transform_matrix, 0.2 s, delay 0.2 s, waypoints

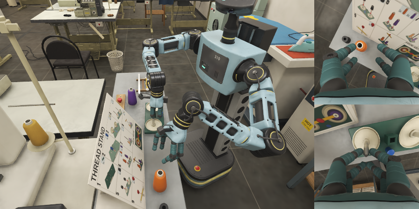R 440 25 101, 0 1 -100, -55 -84 0, 12, tips 19 -15 131, 19 13 131, -19 7 131, -19 -9 131. L 542 301 191, 47 6 -88, 13 -99 0, 46, tips 19 31 131, 19 -31 131, -19 -31 131, -19 31 131. Base. Camera 725 631 754, -32 -68 -66, -91 42 1
right matrix: 0.837 -0.547 -0.004 0.440 -0.547 -0.837 0.008 0.025 -0.008 -0.004 -1.000 0.101; gripper: 0.012; thumb: 0.019 -0.015 0.131; index: 0.019 0.013 0.131; middle: -0.019 0.007 0.131; ring: -0.019 -0.009 0.131
left matrix: 0.874 0.132 0.468 0.542 0.117 -0.991 0.061 0.301 0.472 0.001 -0.881 0.191; gripper: 0.046; thumb: 0.019 0.031 0.131; index: 0.019 -0.031 0.131; middle: -0.019 -0.031 0.131; ring: -0.019 0.031 0.131
base: 0.000 0.000 0.000

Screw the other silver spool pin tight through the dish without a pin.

right matrix: 0.766 -0.643 -0.005 0.442 -0.643 -0.766 0.007 0.027 -0.008 -0.003 -1.000 0.101; gripper: 0.000; thumb: 0.019 -0.002 0.126; index: 0.019 -0.005 0.122; middle: -0.019 -0.012 0.121; ring: -0.019 0.009 0.122
left matrix: 0.874 0.129 0.468 0.542 0.112 -0.992 0.064 0.302 0.473 -0.004 -0.881 0.191
